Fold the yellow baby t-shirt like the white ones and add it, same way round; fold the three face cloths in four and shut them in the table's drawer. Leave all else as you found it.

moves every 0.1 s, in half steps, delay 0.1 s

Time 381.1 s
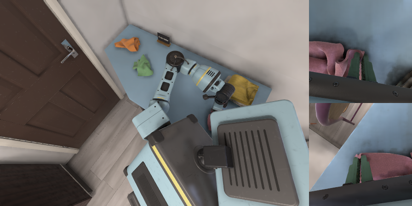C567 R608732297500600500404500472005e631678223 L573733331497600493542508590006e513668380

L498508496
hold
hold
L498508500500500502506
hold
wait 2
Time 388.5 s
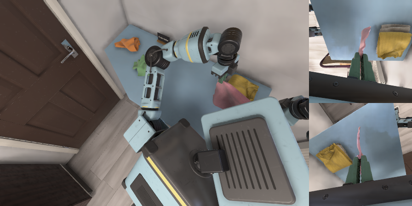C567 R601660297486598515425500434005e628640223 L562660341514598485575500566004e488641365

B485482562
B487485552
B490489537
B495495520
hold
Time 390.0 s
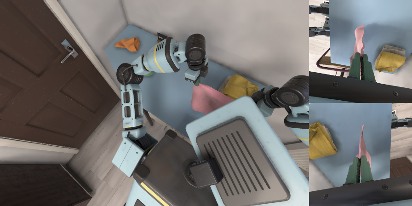C567 R584660305483598512441500419005e627640238 L537660339517598488559500581004e459641346

hold
hold
hold
hold
hold
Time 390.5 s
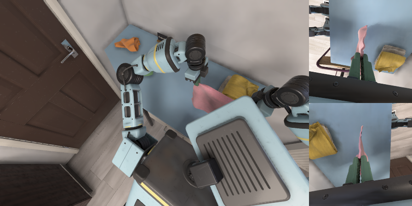C567 R584660305483598512441500419005e627640238 L537660339517598488559500581004e459641346

hold
hold
hold
hold
hold
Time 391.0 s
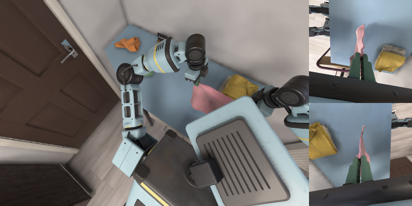C567 R584660305483598512441500419005e627640238 L537660340517598488559500581004e459641346

hold
hold
hold
hold
hold
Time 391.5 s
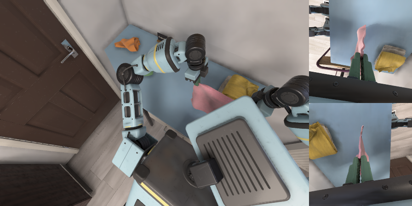C567 R584660305483598512441500419005e627640238 L537660340517598488559500581004e459641346

hold
hold
hold
hold
hold
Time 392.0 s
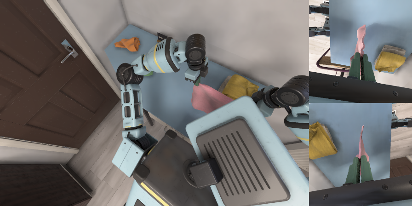C567 R584660305483598512441500419005e627640238 L537660340517598488559500581004e459641346

hold
hold
hold
hold
hold
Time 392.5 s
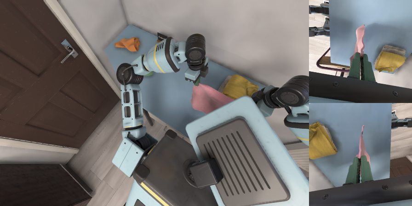C567 R584660305483598512441500419005e627640238 L537660340517598488559500581004e459641346

hold
hold
hold
hold
hold
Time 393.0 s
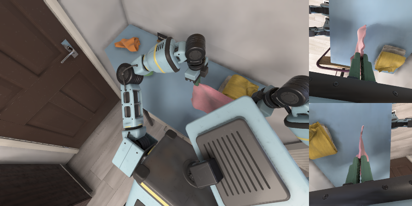C567 R584660305483598512441500419005e627640238 L537660340517598488559500581004e459641346

R521498508500500498500 L517500513500500502500
R542498516498500496500 L532498525502500504500
R552500521 L541498529
R552500521498500496500 L541498531502500504500
R552496519497500494500 L539498531504500504500
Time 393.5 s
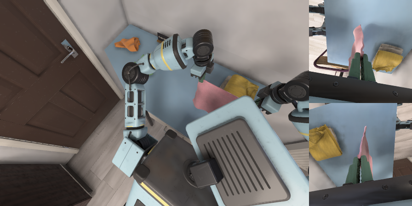C567 R593660309484598511441499419005e627641239 L543660344515598489559500581004e466640346

R552496519497500494500 L539498531504500504500
R552498518497500494500e490484501 L537498531504500504500
R552498516497502494500e488476499 L535498531
R535496509497502494500e490482499 L520498520502498504500
hold
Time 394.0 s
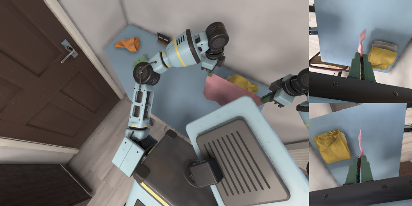C567 R605659314487599509441500419005e624639241 L554659351512599490560500580004e479639344

R508500495 L493498507
hold
hold
hold
hold
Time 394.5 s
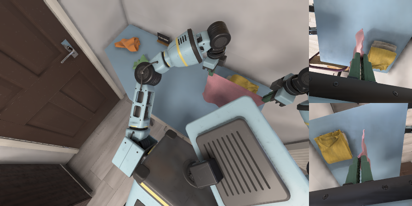C567 R605659314488599509441500419005e624638241 L555659352512599491560501580004e481638343

hold
hold
hold
hold
hold
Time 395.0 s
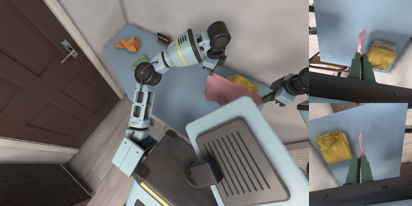C567 R605659314488599509441500419005e624638241 L555659352512599491560501580004e481638343

hold
hold
hold
hold
hold
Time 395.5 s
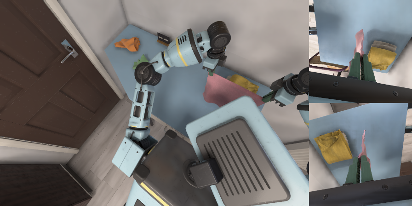C567 R605659314488599509441500419005e624638241 L555659352512599491560501580004e481638343

hold
hold
hold
hold
hold
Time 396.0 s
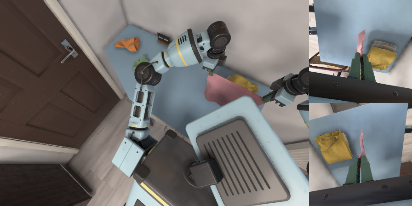C567 R605659314488599509441500419005e624638241 L555659352512599491560500580004e481638343

hold
hold
hold
hold
hold
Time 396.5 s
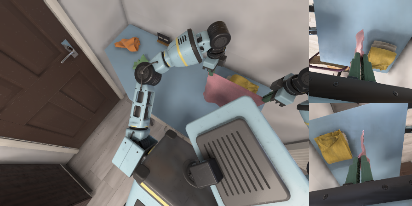C567 R605659314488599509441500419005e624638241 L555659352512599491560500580004e481638343

hold
hold
hold
hold
hold
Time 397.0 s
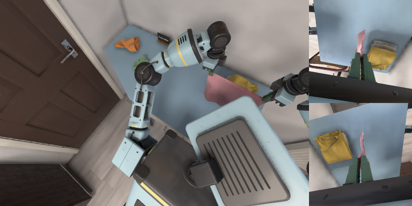C567 R605659314488599509441500419005e624638241 L555659352512599491560500580004e481638343

hold
hold
hold
hold
hold
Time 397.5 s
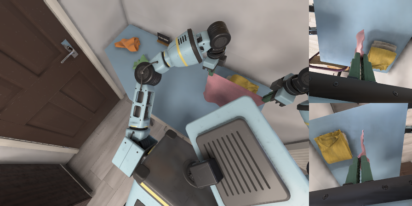C567 R605659314488599509441500419005e624638241 L555659352512599491560500580004e481638343

hold
hold
hold
hold
hold
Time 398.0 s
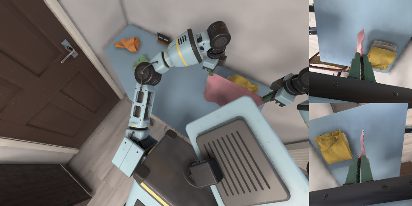C567 R605659314488599509441500419005e624638241 L555659352512599491560500580004e481638343

hold
hold
hold
hold
hold
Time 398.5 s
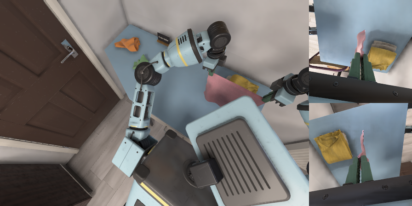C567 R605659314488599509441500419005e624638241 L555659352512599491560500580004e481638343

hold
hold
hold
hold
R495516490499502494500 L489514493506498499500
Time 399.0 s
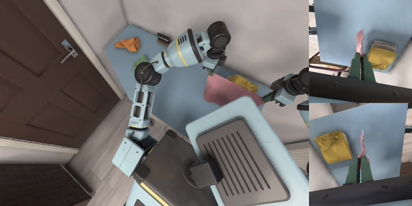C567 R605659314488599509441500419005e624638241 L555659352512599491560500580004e481638343

R484532481501502490500 L486530479510498499500e467504509
R478540474503502490500 L481538472512498499500
R475542468505502490500 L477540466510498499500
R471544462 L470544460508498499500
R466546455502500496500e527514465 L466546455506500497500
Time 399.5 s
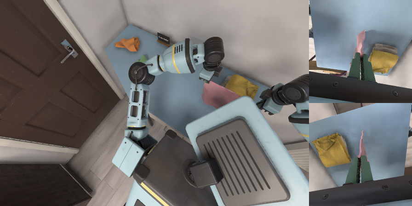C567 R600668309496599512440508420005e629641236 L551668345513599499558493581004e473640345

R461548449504500498500e525512466 L462548451504500498500
R461550447e525514466 L459550449502500498500
R463552449 L461550449
R466552451496500502500 L464550451496500502500
R466550451 L464550453
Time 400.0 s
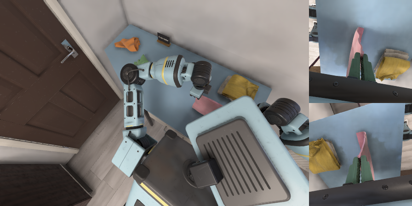C567 R590681296497599515440510420005e635645228 L541681332514599502558490581004e462646348

R466550453494500503500 L464550455496500502500e474514502
R466550455494500503500 L466550455496500504500e474514504
R468550457 L466550457494500505500e480516504
R470550458496498502500 L468550459
R472546460496498504500 L471546462496500502500
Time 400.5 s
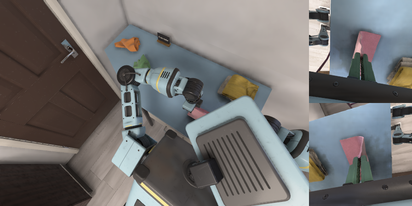C567 R581694284496599511440506420005e638650225 L532694320512599498559495581004e456650349

R482528476 L482528478
L493510493
R500500500498500500500
hold
hold
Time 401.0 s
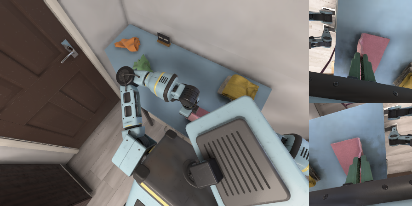C567 R578699280493599509441504420005e640653224 L529699316511599497559496581004e454653350

hold
hold
hold
hold
hold
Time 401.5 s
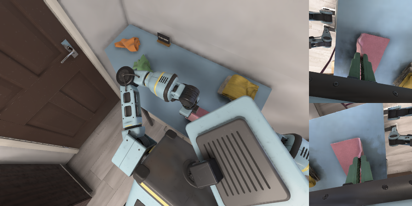C567 R578699280493599509441504420005e640653224 L529699316511599497559496581004e454653350

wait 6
R502504500498500500500 L500502502498500502500
R505514508494498505500 L503512506492500505500
R509524515489496509500 L507524513489500509500
R516528523483496512500e499520514 L514528521485500511500
R523526528481498512500 L518524526481502514500
R525522532481498514500 L521524530481502514500
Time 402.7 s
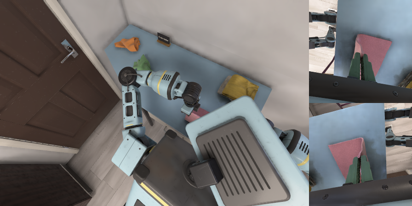C567 R580703283488599501443494418005e640656226 L531703318505599489559506581004e456656351

R525524532481496514500 L523524532483502514500
R525528534481496512500 L525528532483500514500
R527534534481496510500 L523532532483500516500
R525538532481496510500 L521538530483502516500e540518502
R521538528481498510500e483522534 L520540526483502516500
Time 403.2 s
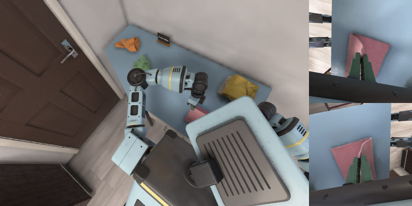C567 R587710292476595482447472420005e637664234 L537710327492596472557528577004e465663352

R518538524481498510500 L518538524485500513500
R518538521485498507500 L514536521485500513500
R514540517485498507500 L510540517485502513500
R511534515485498507500 L509536513487502511500
R509530511488498505500 L509530511493500509500
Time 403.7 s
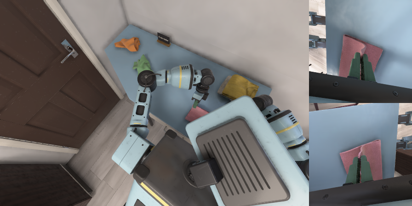C567 R591721298468589466452454425005e632671243 L541721333479588458553546571004e476669352

R507528509492500501500 L507526509497500506500
R507524507 L505524508498500504500
R505520506496500500500 L503522506498500504500
R502510502 L502512504
R500504500
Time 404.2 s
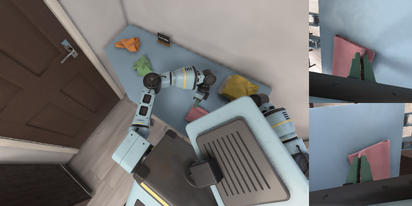C567 R593728301466585460454448429005e629676248 L543728335474585454551552569004e481673351

hold
hold
R502498502506500495510 L500498502504500498510
R502498504509500493500 L502496504509500493500
R502496502511500491500 L502496504513500491500
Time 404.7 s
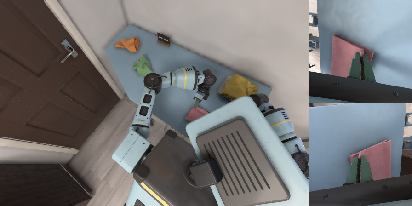C567 R593728301467586461453449428005e629676247 L544728335475586455551551569007e481673351

R502496504513500491507 L502498502513500491508
R504498504513500491500e511480485 L502498504513498491500
R505500506513502491500 L505498506511498491500
R507500511513502491500 L509500511513500491500
R514502517515500491500 L514502519515500491500
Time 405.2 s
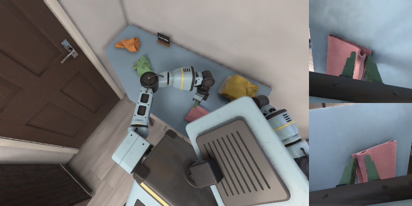C567 R594728302474592471449462423022e631672244 L544728336482592465554538575022e477671352

R520502524515500489500 L518502524515498491500e502488500
R521502528515502489500 L521502528515498489500e504488500
R518502526515500491500 L520500526515500489500
R516498521515500491503 L516498521515500489500
R509488511513502491500 L509488511513498491500
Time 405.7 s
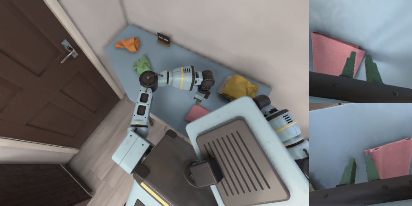C567 R599728308483597485446478419022e632670243 L549728343492597479557522579022e477669352

R503472506513502491500 L505472506513498491504
R500454502511500491500 L502454502511500491500
R502446502509500493500 L500446500509500493500
R502462502508500495500 L498462500
R500486500 L500486500502500498500
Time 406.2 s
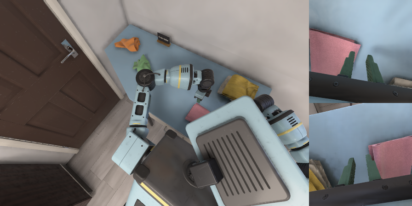C567 R600719310491600496444492418025e634665240 L550720344500599490557508582026e474664352

L500500500502500500500
hold
hold
hold
R508490481500502502500 L513500483500484500500e512492499
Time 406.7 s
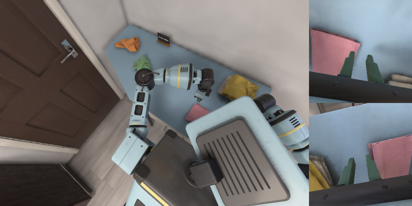C567 R600718310492600498444493418025e634664240 L550718344500600492557507582026e473663352

R519480462502504502503 L527500463500468502500e526488496
R524474452504504502500e519492470 L532498453500464502500e532488493
R522474454504504502500e527488447 L530498455500464502500
R520474454504504502500e523484444 L528500457500462502500
R520472456504504502500 L530496457502462500503
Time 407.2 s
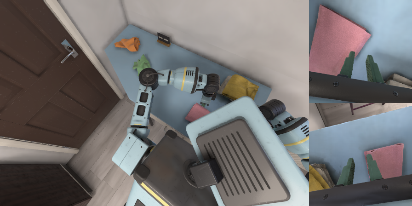C567 R604713301491600500442494419028e639663230 L556718336501600492535507593026e479661350

R522478454502504502500 L528500455502462502500
R522474456502504502500 L530498455500464502500
R522474454502502504500 L530500455500464502500
R522474454502502504500 L528500457502462500500
R522474454502504502500 L528498455502462500500
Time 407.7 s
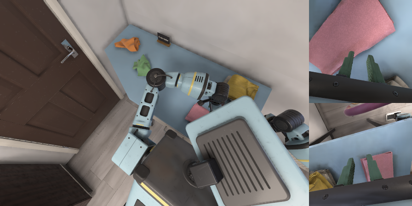C567 R610706289489599504439496421028e644660215 L564717324501600494501506600029e489658347

R520474456502504502500 L528498455500464502500
R520474456504504502500e507492445 L530498457500464502500e540486478
R522476456504504502503e505492443 L530500457500462502500e540482476
R522474454502504502500 L528500455502462500500e542490476
R522474454502504502500 L528500457502462500500e538492477
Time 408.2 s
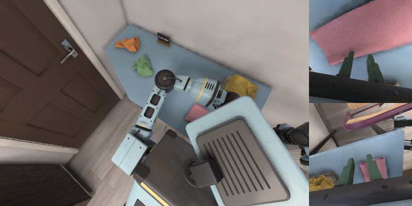C567 R616699277487599508436498423031e646659200 L572717312501600497466504594029e500655342

R522474456502502502500 L528498457500464502500e542490472
R520476458502502502500 L528498455500464502500
R512486473502502502500 L528498455500462502500
R503496490 L528500457500462502503
R500500500 L528500457502464500500
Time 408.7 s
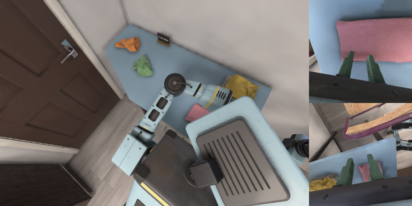C567 R621693266486598511434499425031e646660188 L580717300500600499435501576029e511653335

L527500460502466500500
L518498474500478500500
hold
L500500500500500500500
hold
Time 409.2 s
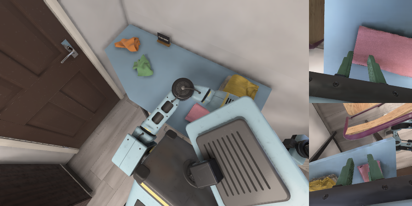C567 R621693266486598510434499425031e646660188 L585716293500600500419500559032e518652329

hold
hold
L502518498505500506500
L504538498507500509500e528510477
L506544495509500511500
